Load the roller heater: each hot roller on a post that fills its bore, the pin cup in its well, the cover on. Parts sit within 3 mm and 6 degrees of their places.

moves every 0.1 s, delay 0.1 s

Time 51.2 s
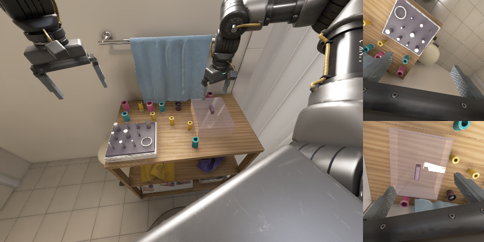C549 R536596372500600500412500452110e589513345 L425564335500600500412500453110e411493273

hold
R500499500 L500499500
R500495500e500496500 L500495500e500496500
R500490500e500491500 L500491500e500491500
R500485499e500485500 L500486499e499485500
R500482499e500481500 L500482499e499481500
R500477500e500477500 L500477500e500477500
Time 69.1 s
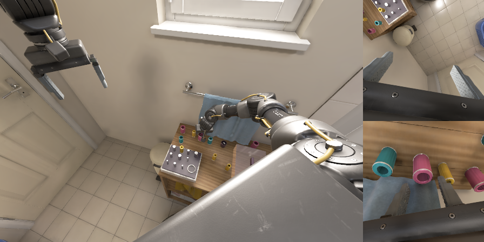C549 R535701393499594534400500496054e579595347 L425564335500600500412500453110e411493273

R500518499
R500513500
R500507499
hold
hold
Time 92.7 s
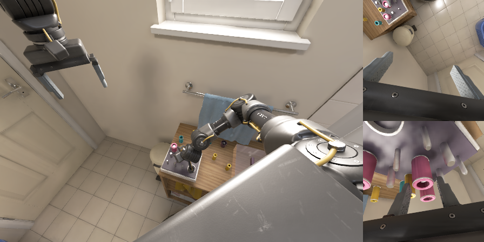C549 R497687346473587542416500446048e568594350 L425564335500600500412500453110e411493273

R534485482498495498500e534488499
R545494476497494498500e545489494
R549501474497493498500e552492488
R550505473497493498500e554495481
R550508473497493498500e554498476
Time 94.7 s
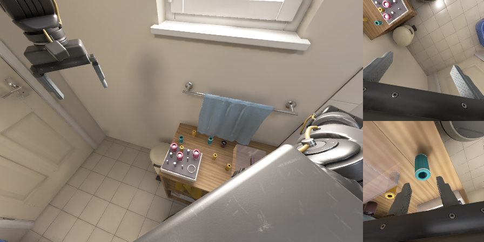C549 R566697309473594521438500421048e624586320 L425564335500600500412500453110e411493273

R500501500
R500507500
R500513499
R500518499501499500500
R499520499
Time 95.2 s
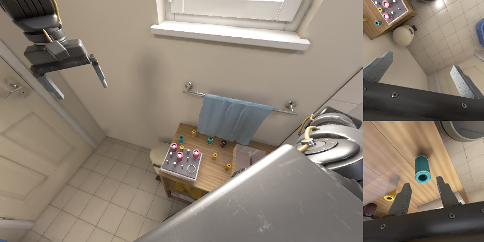C549 R566701309473594521439500421048e622590321 L425564335500600500412500453110e411493273

R500518499
R500514499
hold
R500503500
R500500500
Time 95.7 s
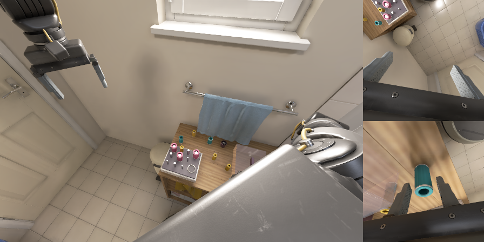C549 R566707308473594521439500421048e620594320 L425564335500600500412500453110e411493273

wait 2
R500500500500500500460
R500500500500500500460
R500500500500500500460
R500500500500500500460
R500500500500500500470
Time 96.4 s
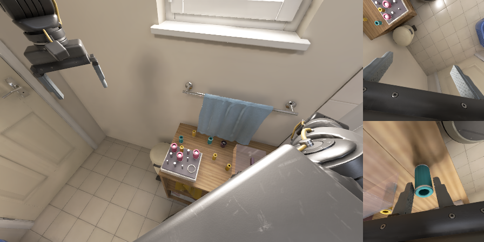C549 R566708308473594521439500421029e620594320 L425564335500600500412500453110e411493273

hold
R497494502
R491485507
R481477515
R471473523
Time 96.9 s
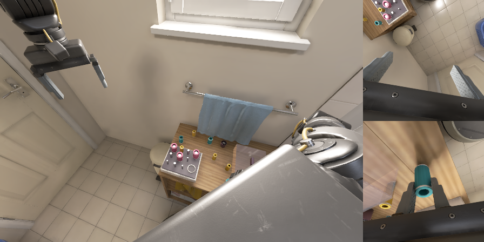C549 R563703311473594521439500421028e620591322 L425564335500600500412500453110e411493273

R464472529e491485520
R461472532
R460472533
R460472532499500500500
R460472531
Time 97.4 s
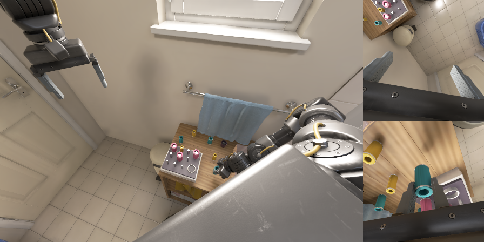C549 R545689326473594521439500421028e614585332 L425564335500600500412500453110e411493273

R460472533
R459473533e465488531
R459475534
R458478534
R457482535
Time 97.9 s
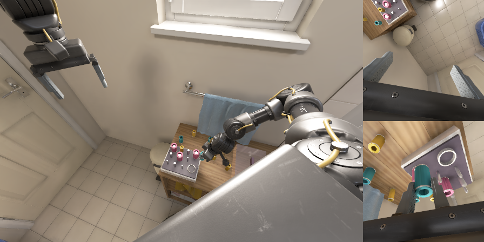C549 R525676343472594521439500421028e599579345 L425564335500600500412500453110e411493273

R460491532
R465502528e462500516
R475512520
R485519512
R494518505
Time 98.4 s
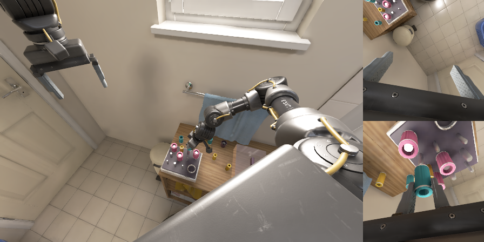C549 R510678355473594521439500421028e583580352 L425564335500600500412500453110e411493273

R499510501
hold
R500500499
hold
hold
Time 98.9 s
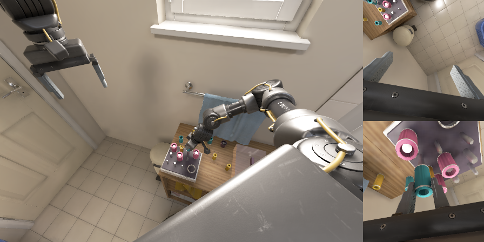C549 R509681355473594521439500421028e582582352 L425564335500600500412500453110e411493273

hold
R500503500500501499500
R501506500
R500508499
R500509500
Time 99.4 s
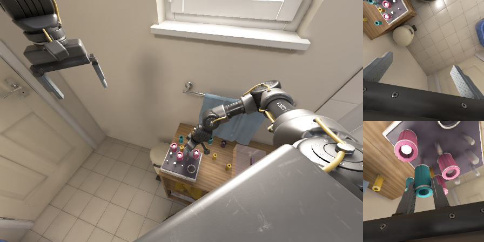C549 R509683355474594521438500421028e581583352 L425564335500600500412500453110e411493273

R500513500
R501517500
R500521499
R500522500
R500519500
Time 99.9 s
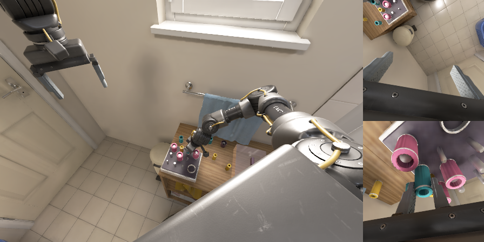C549 R509691355474594521438500421028e580589350 L425564335500600500412500453110e411493273

R500513500e496505499
R500507499
hold
hold
hold
R500501500499500500519
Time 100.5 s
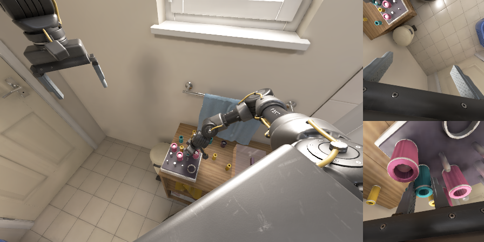C549 R509695355474594521438500421028e579590350 L425564335500600500412500453110e411493273

hold
hold
hold
R500497500
R500487500
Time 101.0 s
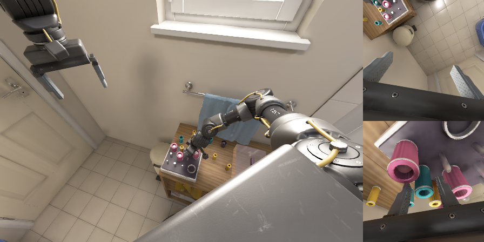C549 R509695355474594520438500421047e579590349 L425564335500600500412500453110e411493273

R500477501
R497474507500502499500
R495477515499505498500
R489487528497509496500
R485498540495512495500e466492511
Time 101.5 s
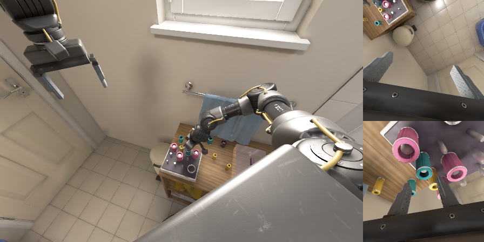C549 R507685361477595521434500425047e577584353 L425564335500600500412500453110e411493273

R482509546494515495500
R482515548495515495500
R483519545495515495500
R486521539495513496500
R490521526497509497500
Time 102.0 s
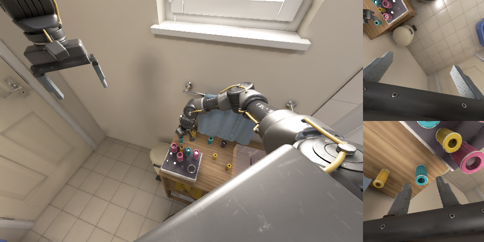C549 R499692382489598515418499443047e555588354 L425564335500600500412500453110e411493273

R495520514499505498500
R498513505
hold
hold
R501500500
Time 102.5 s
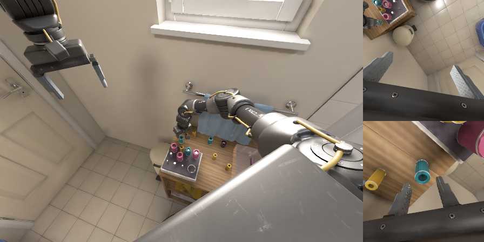C549 R498698386491599515415500447047e547592352 L425564335500600500412500453110e411493273

hold
R500503500
R501509500
R501516500
R500520500
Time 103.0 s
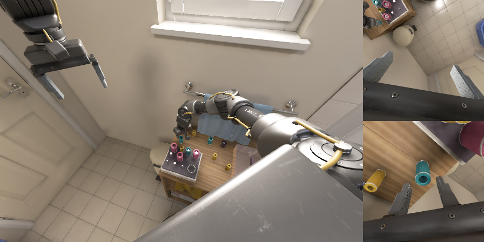C549 R498701386491599515415500447047e546594351 L425564335500600500412500453110e411493273

R499520500
R500516500
R500510500
hold
hold
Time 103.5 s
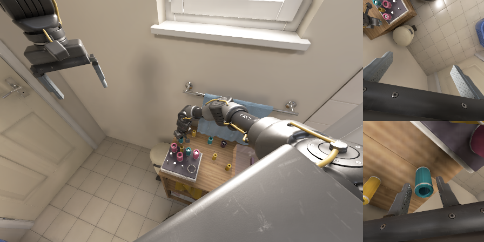C549 R498708386491599515415500447047e543599348 L425564335500600500412500453110e411493273

hold
R500499500500500500460
R500500500500500500460
R500500500500500500460
R500500500500500500470
R500498500
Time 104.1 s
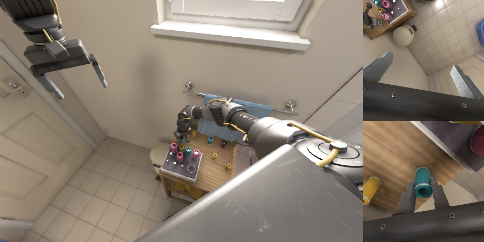C549 R498708386491599515415500447028e543599348 L425564335500600500412500453110e411493273

R499487499e507488507
R499472498e514478513
R497457494e521470516
R495449488e522468515
R491447479e519469513
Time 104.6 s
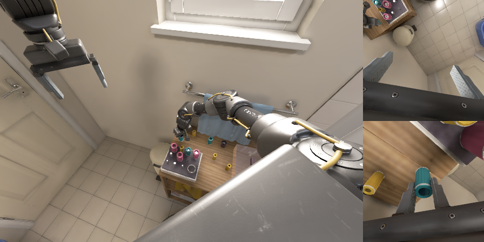C549 R497696385491598515415500447028e550589354 L425564335500600500412500453110e411493273

R488451472e513474510
R484461463e504482506
R481469457e495488504
R478479451e487495501
R477487449e480501499
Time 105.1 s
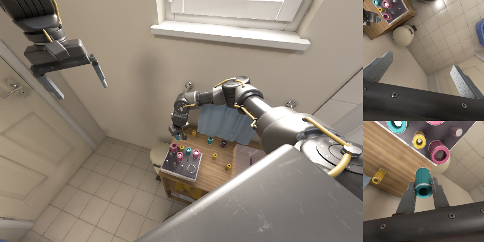C549 R491676369491598515415500447028e551580357 L425564335500600500412500453110e411493273

R480498453
R484509462
R490518476
R494522487
R498516495
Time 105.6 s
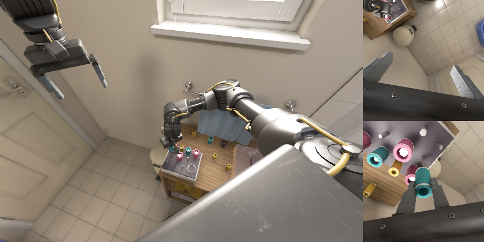C549 R483678351491599515415501447028e543586354 L425564335500600500412500453110e411493273

hold
hold
hold
R500502500
R500506501
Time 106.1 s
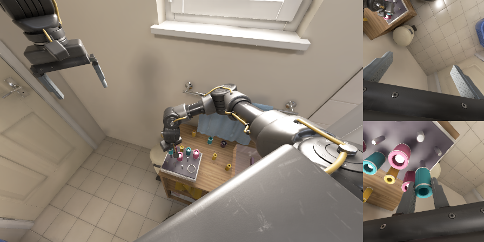C549 R482681350491598515415500447028e543587354 L425564335500600500412500453110e411493273

R500509500
R500509500
R500513500
R500517500
R500521499
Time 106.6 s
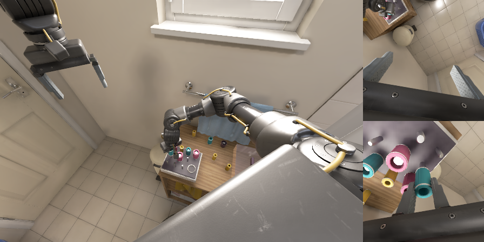C549 R482686350491599515415500447028e542591352 L425564335500600500412500453110e411493273

R500522500e498510495
R500520499
R500514500
hold
hold
